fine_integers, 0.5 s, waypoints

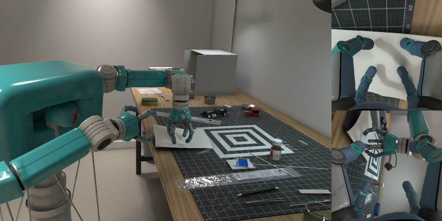R 416 91 923, -9 98 -18, 70 19 69, 85, tips 0 -49 124, 49 0 123, 0 49 123, -50 0 123. L 432 305 803, -2 6 -100, -3 -100 -6, 55, tips 0 35 124, 34 0 123, 0 -34 123, -34 0 123. Camera 923 -551 1228, -52 80 -31, 83 55 3
41634,9149,92269,-7091,-19335,-15520,8465,0,-4909,12360,4916,0,12307,0,4896,12309,-4952,0,12328,43162,30495,80282,-30775,397,254,5521,0,3494,12358,3388,0,12309,0,-3366,12268,-3404,0,12283

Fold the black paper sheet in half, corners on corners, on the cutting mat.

41659,9153,92214,-7095,-19334,-15519,8536,0,-4914,12357,4920,0,12241,0,4921,12240,-4911,0,12324,40917,28422,77862,-30588,390,15,5460,0,3394,12358,3393,0,12287,0,-3441,12259,-3426,0,12289
